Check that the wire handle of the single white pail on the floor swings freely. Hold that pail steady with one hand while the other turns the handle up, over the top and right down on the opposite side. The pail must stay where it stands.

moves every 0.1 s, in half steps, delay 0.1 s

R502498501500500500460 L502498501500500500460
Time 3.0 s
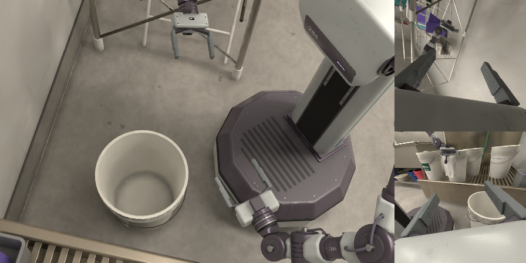C567 R526854457515507401403482484104e546782521 L553841362455507589411508454104e625778300

R497500495500500500460 L501498504505498497460
R491502489500500500460 L501498511511494491460
R475506477498498501460 L501498527525486476460
R462510465498496501460 L499496541542478462460
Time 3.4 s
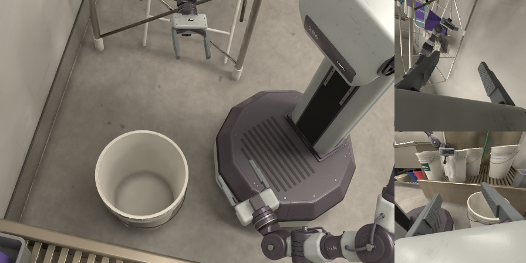C567 R524854456515507401403482484083e546782521 L553841363453505588413513453084e626779301

R443512449498498499463 L499496556562474447460
R432512440 L496496561575476440460
R425510434 L493496562584480434460
R421506433505502497500 L492494558591486434464
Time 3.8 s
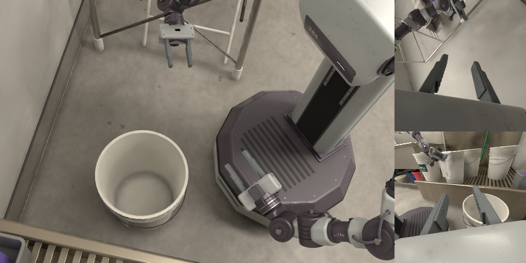C567 R513857447516505401403482483047e541788512 L552840374439490579433560456048e635789309

R419500432508506494500 L490496551592492436500
R417494432512510493500 L489496547596498437500
R421486433515514492500 L486496538596504439500
R420478435519518491500 L483496531595508441500
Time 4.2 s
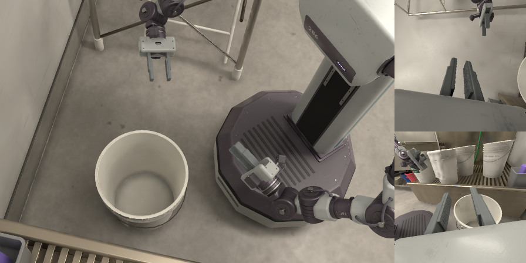C567 R498857433512510401402487486042e533790502 L550840383428474565469595503016e643802325

R421468439522520487500 L478496521597512442500
R424460444527524487500 L475498514596516443500
R427450449529528485500 L470498504596520445500
R434442453533530484500 L466498495596522445500
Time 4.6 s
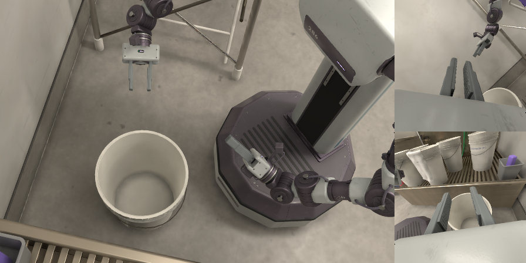C567 R483851422500523403400496499042e525781504 L545839387421466552506578562016e647810340

R439432458536532483500e469420537 L459496483598524446500
R447426467536534483500e476422535 L455498473598526446500
R454418473538534483500e478426527 L449498459597528448500
R462416481538534483500e475430516 L442498447595528447500
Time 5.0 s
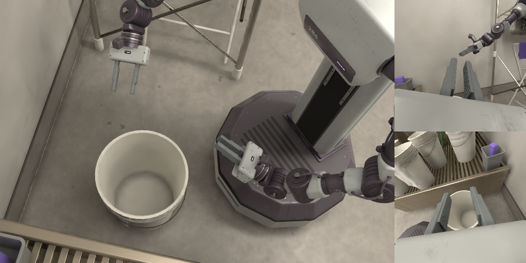C567 R471839414484545412402506520042e519766511 L537839384417464542537519591016e645813349

R466412487538534483500 L436496431593526447500
R472410490537534485500 L431496419591524446500
R475404493539534488500 L428496408587522449500
R482406497539532488500 L429496404579520453500
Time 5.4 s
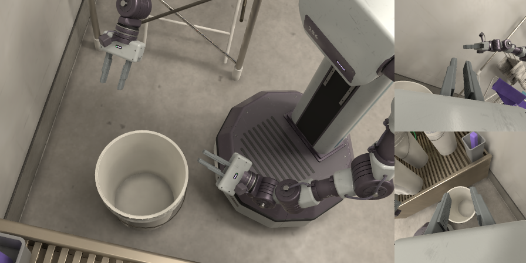C567 R465822411473566431410508543042e514754513 L524839370412470536547451574016e639814351

R485408502537530487500 L434496407567516460500
R489416503532528488500 L442496416555512465500
R493432504525522492500 L456496432540508474500
R499454504518514495500 L471496453526504482500
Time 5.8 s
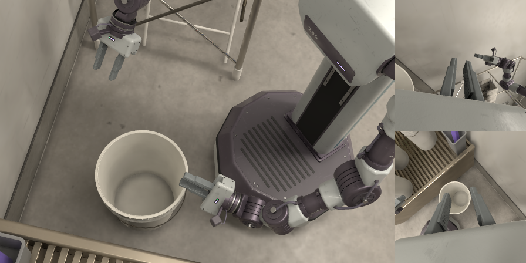C567 R462806412466582453421503561042e506746505 L512838353409478534535416541016e628811345

R501476502511508497500 L486498475513502491500
L496498491505500497500
R502498499 L501498498
hold
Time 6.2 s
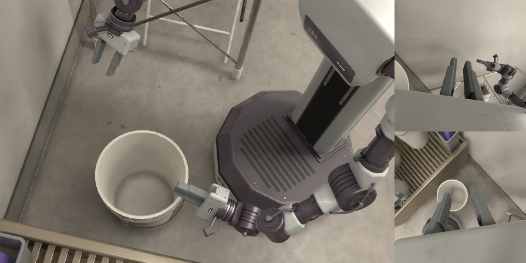C567 R461802413465585460424500565042e502744499 L509838349408480533531411532016e624810342

hold
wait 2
R504498499
R506496500 L504498499
hold
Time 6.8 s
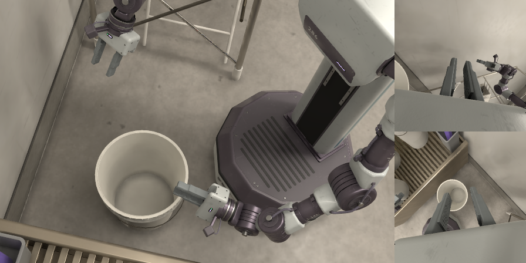C567 R462802412466585460424500565042e501744498 L509838349408480533531411533016e624810343

R504496499
R502498499
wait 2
R502502499 L502502501e497504495
R504510499e499510498 L502508501e497510495
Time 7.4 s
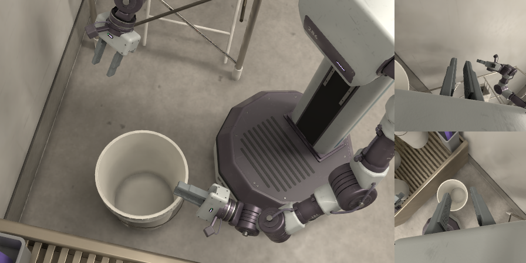C567 R462801412466585460424500565042e501744498 L509838349408480533531411533016e624810343

R502520501e499520498 L502520501e497522497
R502528501e499530498 L502528499e496530499
R502538501e499540498 L502538499e496540499
R502544499e499548498 L502544499e494544498
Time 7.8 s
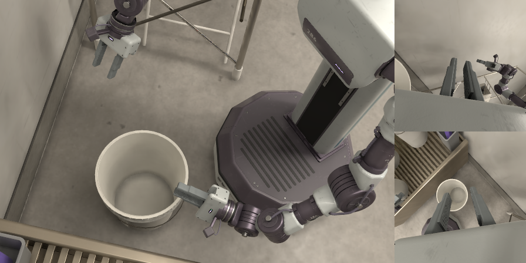C567 R462805412466585460424500565042e501747498 L509842349408480533531411533016e624813342

R502552499e501552498 L502554501e490546497
R502554499e501554498 L502554501e488544497
R502552501e501552498 L502552501e488544497
R502546501e501548498 L502546501e492544498
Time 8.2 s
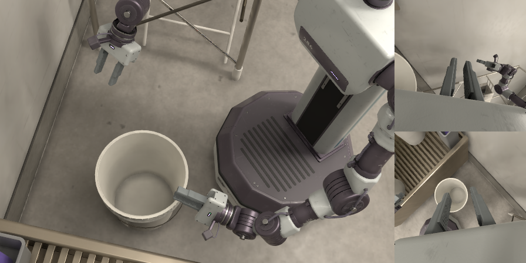C567 R462815412466585460424500565042e501756498 L509852349408480533531411533016e623822342

R502540499e499546498 L502542501e496546499
R504542499e499546498 L502542501e496546499
R502544499e499548498 L502544499e496546499
R502544501e499548498 L502546499e496546499
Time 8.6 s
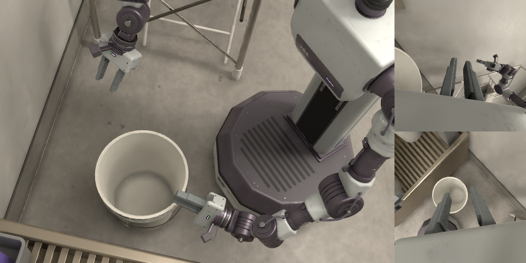C567 R462824412466585460424500565042e502765498 L509860349408480533531411533016e623830342

R502546501e499548498 L501546498e497546497
R502544501e499548498 L500544500e499546498
R502542499e499548498 L502542501e498546499
R502540499e499546498 L502542501e498546499
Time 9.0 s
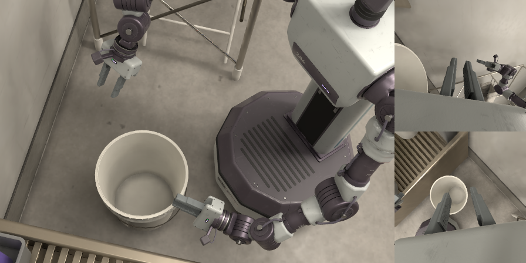C567 R462833412466585460424500565042e502774499 L509870349408480533531411533016e623839342

R502546499e499548498 L502546501e496546499
R502546501e499548498 L502546501e496546499
R502544501e499548498 L502544499e496546499
R502542501e499546498 L502542499e498546499
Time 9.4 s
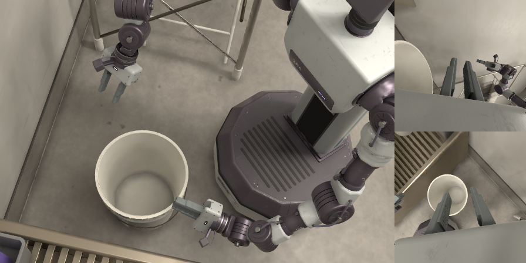C567 R462842412466585460424500565042e502782498 L509878349408480533531411533016e623848342

R502544499e499548498 L502546501e496546499
R502544501e499548498 L502546501e496546499
R502546501e499550498 L502546501e494546498
R502544501e499548498 L502542501e498546499
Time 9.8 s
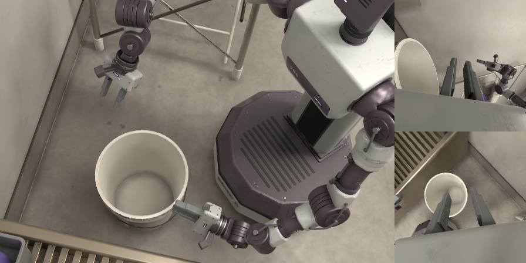C567 R462850412466585460424500565042e501791498 L509887349408480533531411533016e623857342

R502544499e499548498 L502544501e496546499
R502542499e499546498 L502544501e496546499
R502542499e499546498 L501544498e496546499
R502544501e499548498 L500544500e496546499
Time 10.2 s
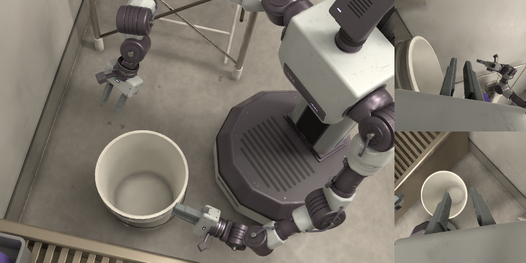C567 R462859412466585460424500565042e502800498 L510896349408480533531411533016e623865342

R502544501e499548498 L500544500e497546497
R502546501e499548498 L502546501e496546499
R502544499e499548498 L502544499e498546499
R502544499e499548498 L502544499e498546499
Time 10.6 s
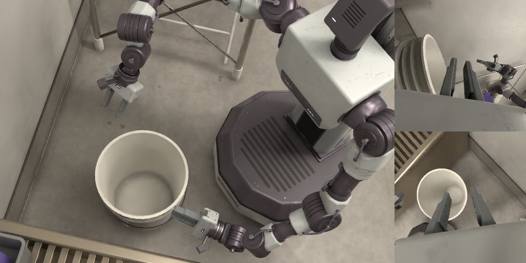C567 R462868412466585460424500565042e502809498 L509905349408480533531411533016e623874342

R502542499e499548498 L502542501e500546500
R502536501e499544498 L502536501e504548499
R502526501e497538497 L502528501e508544502
R500516500e499524498 L502518499e504530501
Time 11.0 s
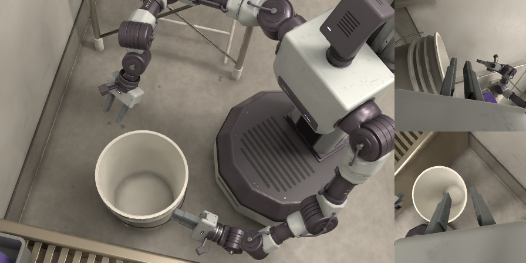C567 R462876412466585460424500565042e501817498 L509913349408480533531411533016e623883342

Re499512498 Le498514499
hold
hold
hold
R502504499 L500504500
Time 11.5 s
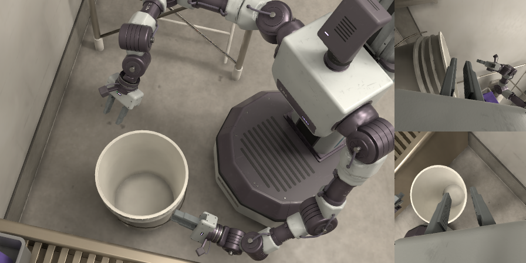C567 R462878412466585460424500565042e501820498 L510915349408480533531411533016e624887342

R502514499e499518498 L500514500e496514499
R502530501e499534498 L502528501e499530498
R502544501e501546498 L502544501e498544499
R502552501e500550500 L502554501e492544498
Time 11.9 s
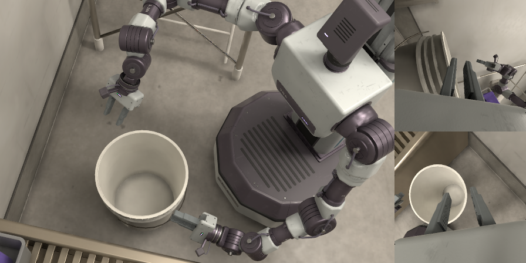C567 R462881412466585460424500565042e501823498 L509918349408480533531411533016e624889342

R502556501e500552500 L500556500e486544496
R502552501e501552498 L502552501e490544497
R502544499e499548498 L500544500e496546499
R502540499e499546498 L502542501e500546500
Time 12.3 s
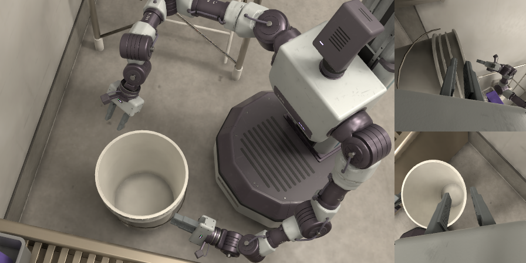C567 R462892412466585460424500565042e502833498 L510928349408480533531411533016e623898342

R501542498e499546498 L500544500e498546499
R500546500e501548498 L502546499e496546499
R500542500e499548498 L500544500e498546499
R502546501e501548498 L500546500e498546499
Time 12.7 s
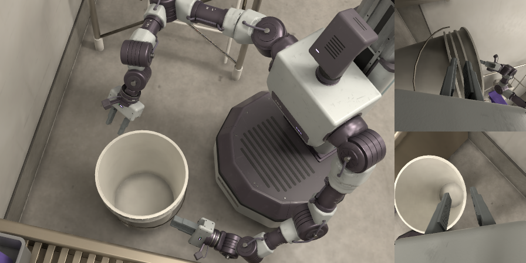C567 R462900412466585460424500565042e501841498 L510937349408480533531411533016e623907342

R502544501e499548498 L500544500e498548499
R502546501e499550498 L502546499e498548499
R502544501e499548498 L502544501e498548499
R502544499e499548498 L502546501e498546499
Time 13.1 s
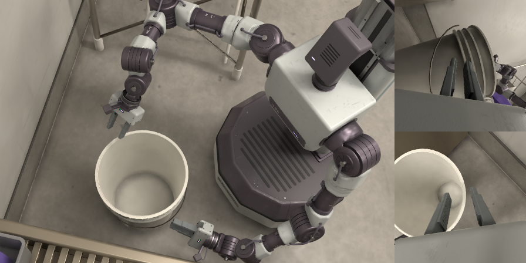C567 R462909412466585460424500565042e501850498 L509946349408480533531411533016e623916342

R501540498e499546498 L500542500e500546500
R500532500e499544498 L500534500e506548500
R500520500e499530498 L500520500e508536502
hold
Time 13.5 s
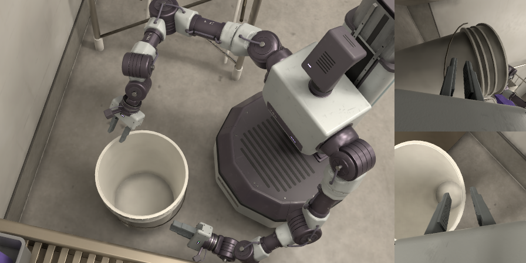C567 R462917412466585460424500565042e501859498 L509954349408480533531411533016e623925342

hold
hold
hold
hold
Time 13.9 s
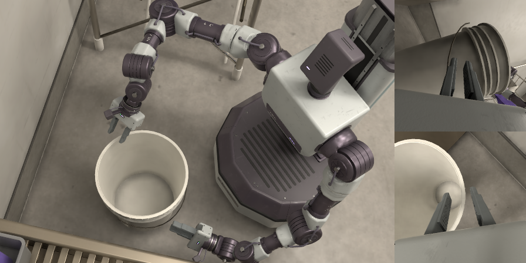C567 R462918412466585460424500565042e501860498 L509955349408480533531411533016e624927342

R499510496 L500502500
R492522490500502500500 L498506501
R484546481 L491512502
R476560473 L487518503
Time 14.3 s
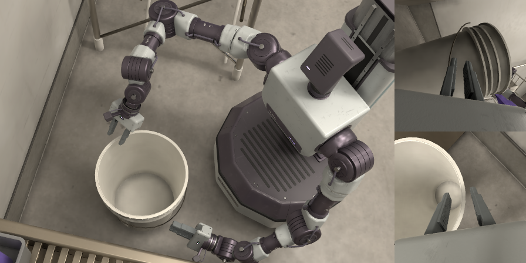C567 R461921411466585460424500565042e501861497 L509956349408480533531411533016e623927342

R476562473500502500500 L482516503
R482550476 L482514505
R488530484 L482506503
R494516492 L488502505
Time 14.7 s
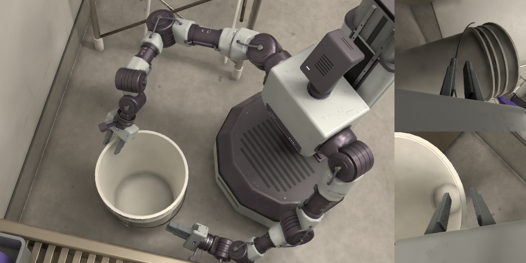C567 R457932406466585461425500566042e500867492 L506959350408480533531411533016e617925342

L493498502
R500500500
hold
R500498500500500500460
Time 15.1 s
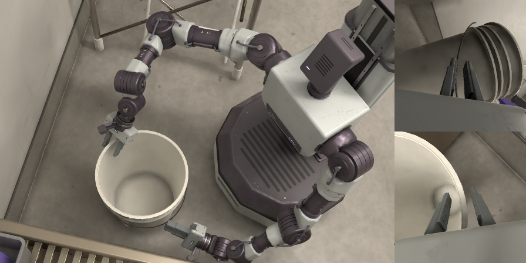C567 R456934406465585460425500566042e500869491 L504959350408480533531411533016e615925342

R502498501500500500460
R502498501500500500460
hold
hold
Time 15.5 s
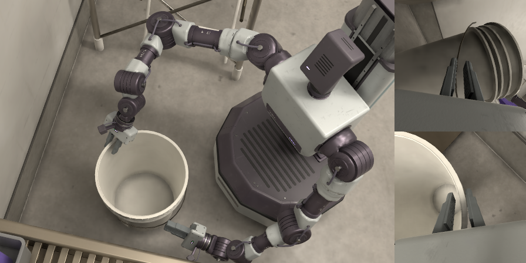C567 R456934406465585460425500566020e500869491 L504959350408480533531411533016e615925342

hold
R503498497
hold
hold
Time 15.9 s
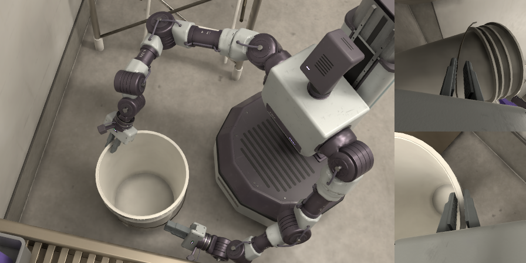C567 R456934406465585461425500567015e500869491 L504959350408480533531411533016e615925342

hold
L496496501
L491496504
L486494506
L483494508
L483492508
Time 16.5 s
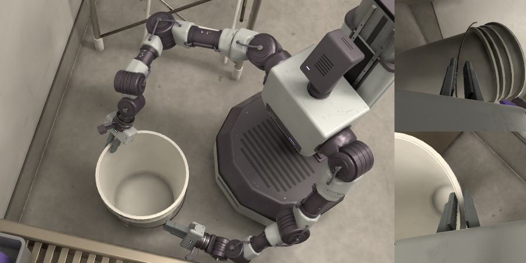C567 R456934406465585461425500567015e500869491 L503959351408480533531411533016e613924342

L488494505
L495496503
L498498499500500500484
L498498501
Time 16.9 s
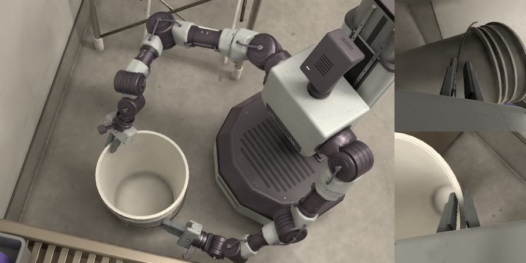C567 R456934406465585461425500567015e500869491 L501958352408480533531411533016e611924343

L498498501
hold
L499496502
hold
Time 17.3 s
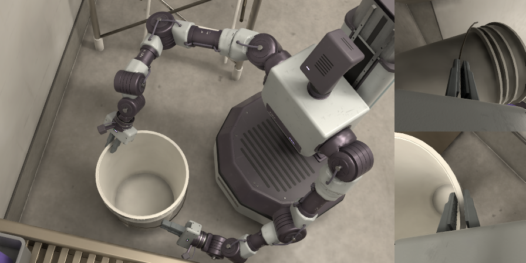C567 R456934406465585461425500567015e500869491 L500959352408480533531411533005e611924343

hold
hold
hold
L502492501501502498500
L504488499502502494500
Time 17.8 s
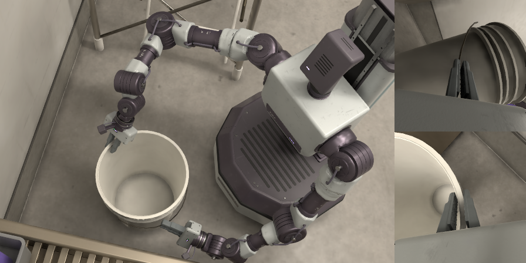C567 R456934406465585461425500567015e500869491 L500959352408481533531411533005e611924343

L512478495503502490500
L517470492504502485500
L522456489506502479500
L524446488509502475500
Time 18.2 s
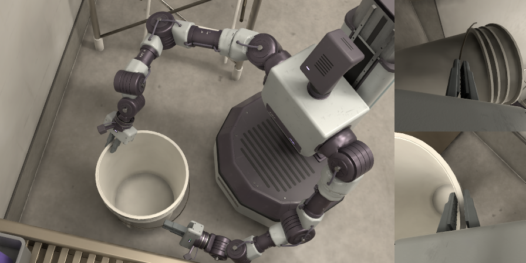C567 R456934406465585461426500567015e500869491 L502955351407488535524408531005e618926343

L522438487511500474500
L519434491516500473500
L515432492520498472500
L508430494524498473500
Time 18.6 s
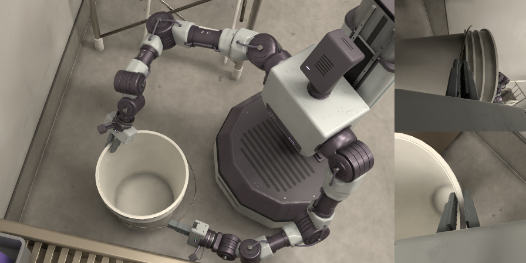C567 R456934406465585461426500567015e500869491 L507944348407503536506403524005e630928343

L503430497528496474500
L498430499532496475500
L493428504535494477500
L486428506539492478500
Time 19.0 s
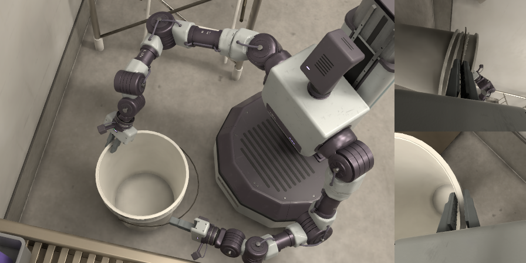C567 R456934406465585461426500567015e500869491 L507931348407513535488401506005e632928342

L481428509541490478500
L476430512543490481500
L469432514542488483500
L464436517541488486500
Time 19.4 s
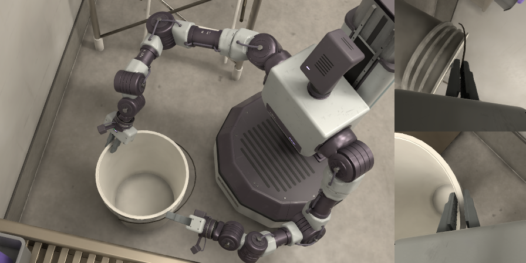C567 R456934406465585461426500567015e500869491 L504919350407519532474406479005e626927342

L459440520537488487500
L456444523534490491500
L453448527529490493500
L449452527526492495500
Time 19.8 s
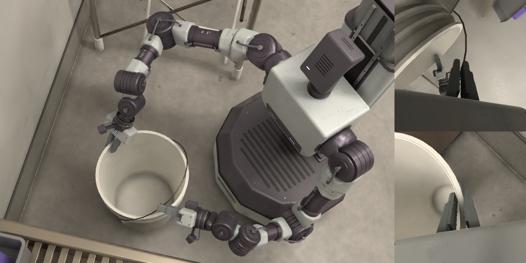C567 R456934406465585461426500567015e500869491 L496908353407520529468416455005e615926344

L444458530522492496500
L443464532518494497500
L441470534513494497500
L441476534509496498500
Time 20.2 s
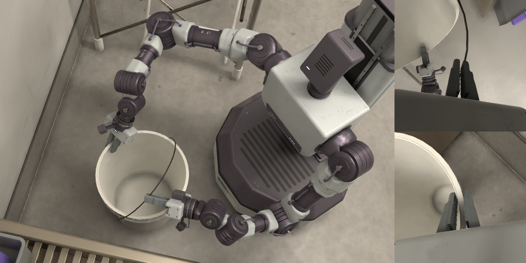C567 R456934406465585461426500567015e500869491 L486900358406521526468425442005e604923348

L443482532506496500500
L450488530
L463494523501498502500
L477496516
